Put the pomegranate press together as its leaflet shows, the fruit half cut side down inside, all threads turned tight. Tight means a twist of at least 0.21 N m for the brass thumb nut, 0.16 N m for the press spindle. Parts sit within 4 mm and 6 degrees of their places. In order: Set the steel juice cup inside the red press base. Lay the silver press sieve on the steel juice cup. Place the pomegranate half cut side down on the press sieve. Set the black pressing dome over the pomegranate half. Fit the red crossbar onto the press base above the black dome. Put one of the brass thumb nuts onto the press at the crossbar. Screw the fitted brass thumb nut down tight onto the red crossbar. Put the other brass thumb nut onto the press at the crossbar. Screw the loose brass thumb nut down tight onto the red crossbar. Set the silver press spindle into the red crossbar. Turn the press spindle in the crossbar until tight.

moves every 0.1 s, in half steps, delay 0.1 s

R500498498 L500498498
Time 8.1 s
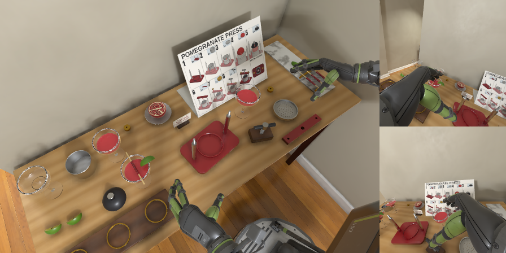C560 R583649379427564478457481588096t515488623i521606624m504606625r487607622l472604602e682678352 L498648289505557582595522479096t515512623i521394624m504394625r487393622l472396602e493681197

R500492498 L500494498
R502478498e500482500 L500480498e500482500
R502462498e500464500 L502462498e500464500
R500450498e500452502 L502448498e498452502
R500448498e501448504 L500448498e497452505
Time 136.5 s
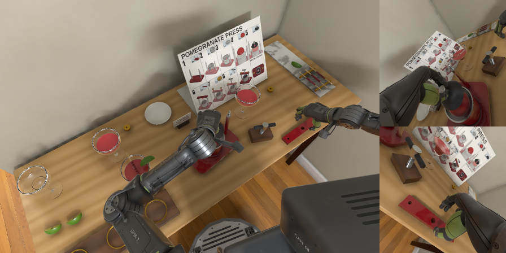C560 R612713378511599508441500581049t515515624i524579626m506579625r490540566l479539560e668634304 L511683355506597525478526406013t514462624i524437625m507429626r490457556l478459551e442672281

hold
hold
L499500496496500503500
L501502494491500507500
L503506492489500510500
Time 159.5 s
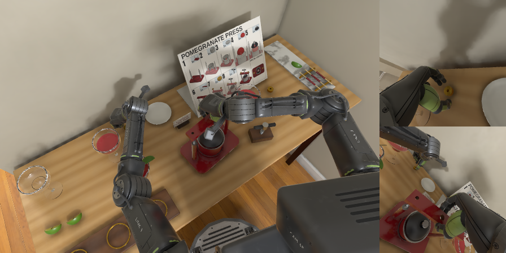C560 R510672360511599513433497574030t514525624i523569625m505570625r490543556l478542551e593644351 L421714379500600500595500467044t515483624i524424625m507423625r490460566l478461559e449666292

R506494487
R508494489
R507494491
R505494493
R503496493
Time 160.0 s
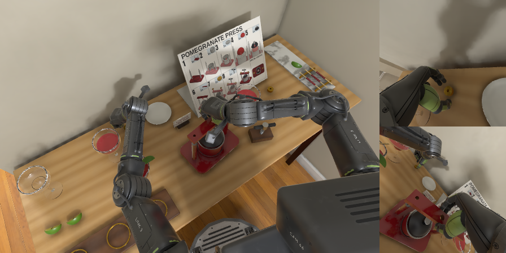C560 R511672357512598513434498575030t514525624i523569625m505570625r490543556l478542551e593644351 L421714379500600500595500467044t515483624i524424625m507423625r490460566l478461559e449666292

R501498496502500498500
R500502498
R500502498500500500500
R502504498
R504504497
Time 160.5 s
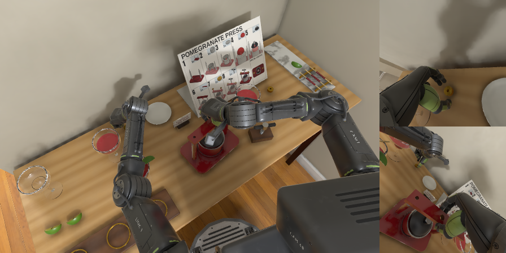C560 R511674357513598513434498575030t514525624i523569625m505570625r490543556l478542551e593645351 L421714379500600500595500467044t515483624i524424625m507423625r490460566l478461559e449666292

R504502497
R502498498
hold
hold
hold
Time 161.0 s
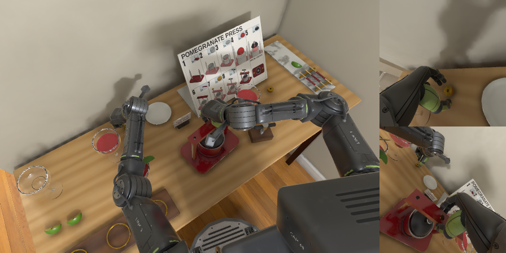C560 R511676357512598513434498575030t514525624i523569625m505570625r490543556l478542551e593646350 L421714379500600500595500467044t515483624i524424625m507423625r490460566l478461559e449666292

R501488496
R501482496
R502478498
R500478500
R495480507500500502500e498488502
R492482513501500504500e500490502
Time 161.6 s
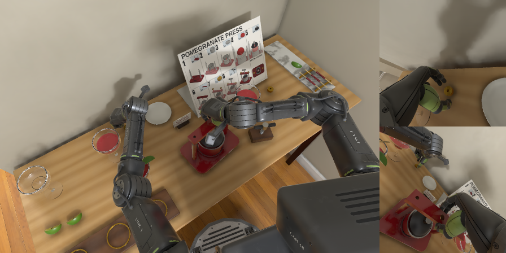C560 R511673357512598513434498575030t514525624i523569625m505570625r490543556l478542551e593645351 L421714379500600500595500467044t515483624i524424625m507423625r490460566l478461559e449666292

R494486515e502494502
R495488511500498502500t502534486e498498500
R497490505
hold
hold
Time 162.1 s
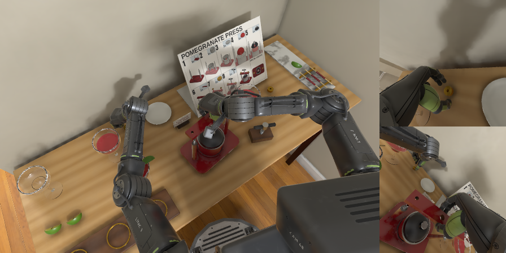C560 R509671361510599513433497575030t514525624i523569625m505570625r490543556l478542551e593644351 L421714379500600500595500467044t515483624i524424625m507423625r490460566l478461559e449666292

hold
R503494495
R505494493500502500500
R507496491500502498500
R507496489
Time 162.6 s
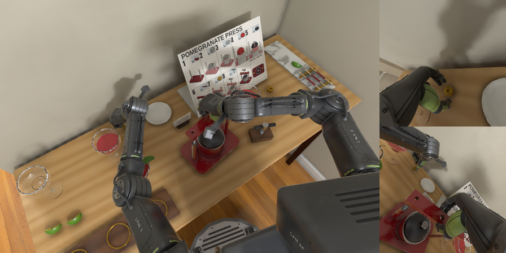C560 R509672360510599513434497575030t514525624i523569625m505570625r490543556l478542551e593644351 L421714379500600500595500467044t515483624i524424625m507423625r490460566l478461559e449666292

R506494487500502498500
R507494489499502496500
R505496489
R505496491500502498500
hold
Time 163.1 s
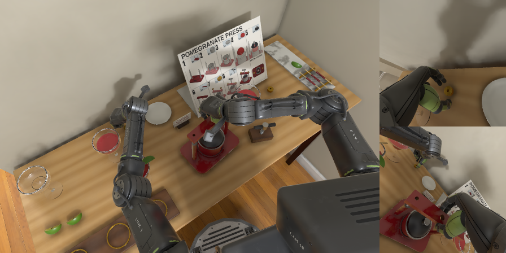C560 R511672358513598512435499576030t514525624i523569625m505570625r490543556l478542551e592644351 L421714379500600500595500467044t515483624i524424625m507423625r490460566l478461559e449666292

R503496495
R501498496
R502502498
R502504498
R502506498
